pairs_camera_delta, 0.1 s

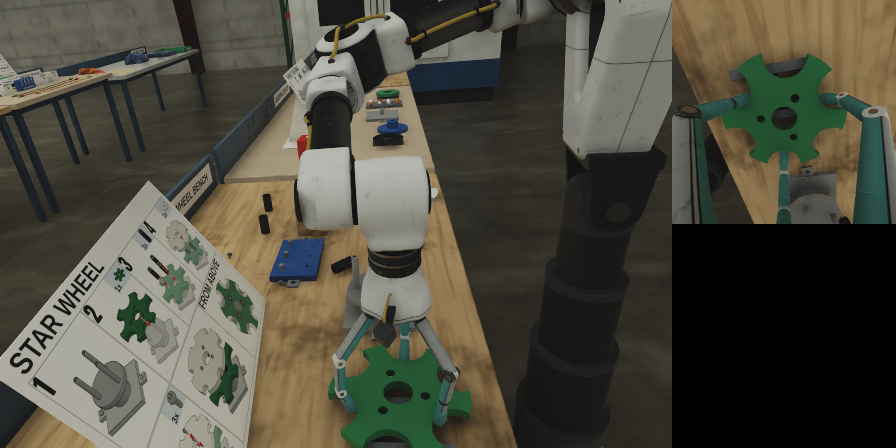R 84 226 617, 8 89 46, -71 -27 65, 114, tips 0 -63 199, 55 32 199, -55 32 200. Base. Camera 515, -9 -89 -45

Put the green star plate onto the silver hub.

position x=+0 y=-6 z=-3 rotation rx=-0.2 ry=+0.3 rz=+0.0 grip=-15 thumb thumb_x=+0 thumb_y=+31 thumb_z=-2 index index_x=-40 index_y=-24 index_z=-5 middle middle_x=+39 middle_y=-23 middle_z=-4 | base forward=+0 left=+0 turn_left=+0.0
